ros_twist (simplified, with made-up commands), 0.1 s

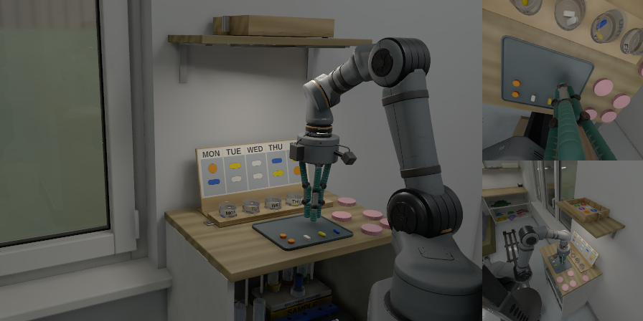R 301 -374 837, 1 1 -100, 25 -97 -1, 14. Base. Camera 183 742 1253, 26 -93 -25, -96 -27 2

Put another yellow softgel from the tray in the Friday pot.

twist: {linear: {x: 0.030, y: -0.210, z: 0.060}, angular: {x: -0.01, y: 0.03, z: 0.00}}
gripper: {position: 0.011}
cmd_vel: {linear: {x: 0.000, y: 0.000}, angular: {z: 0.00}}
